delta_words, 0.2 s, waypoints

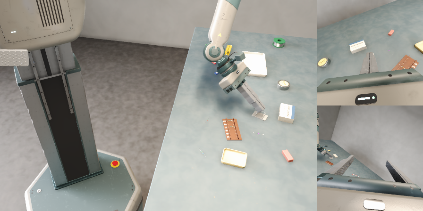R -205 244 351, 99 7 9, 11 -39 -91, 128. L 357 768 848, 65 61 -45, -58 1 -82, 1. Camera 806, 0 67 75, 100 1 0

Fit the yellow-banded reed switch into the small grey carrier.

R left 1 away 1 tipaway 0 L right 6 down 8 near 4 ccw 1 close 1
